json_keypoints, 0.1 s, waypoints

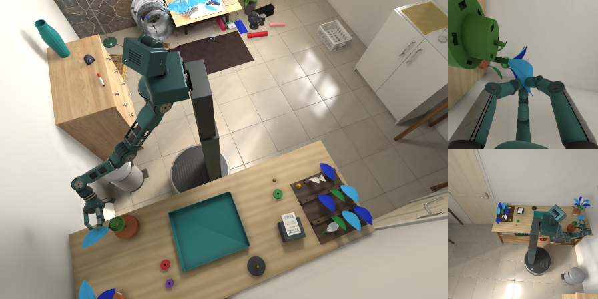R 509 459 272, -13 99 3, 30 1 95, 1, tips 0 -7 152, 10 6 152, -7 4 152. Base. Camera -72 717 1478, -9 -39 -92, -97 23 -1
{"arm": {"points": [525.0, 340.2, 268.1, 505.8, 459.0, 261.8, 512.1, 459.2, 281.9], "thumb": [0.0, -6.8, 151.9], "index": [10.3, 5.9, 152.0], "middle": [-6.8, 3.9, 152.0]}, "base": [0.0, 0.0, 0.000]}

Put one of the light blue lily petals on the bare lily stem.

{"arm": {"points": [525.4, 339.8, 264.6, 506.5, 458.6, 258.7, 512.5, 458.8, 277.8], "thumb": [0.0, -1.0, 149.3], "index": [2.5, 1.3, 148.3], "middle": [0.3, -0.2, 147.9]}, "base": [0.4, 0.0, 0.000]}
